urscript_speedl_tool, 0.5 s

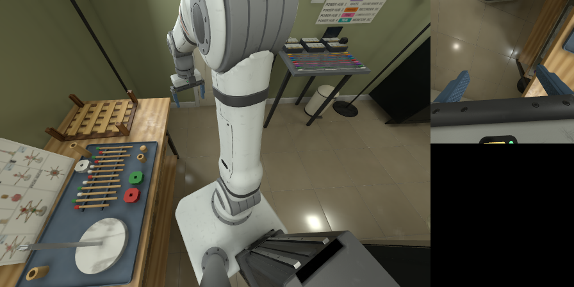R -112 433 521, 0 100 0, -88 0 -47, 110. Base. Camera 674, 0 84 55, 100 0 0

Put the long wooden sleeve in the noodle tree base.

speedl(in_tool([-0.001, 0.003, 0.000, 0.00, 0.00, 0.00]), a=5)
rq_move(0)
set_base([-0.013, -0.014, 0.484])
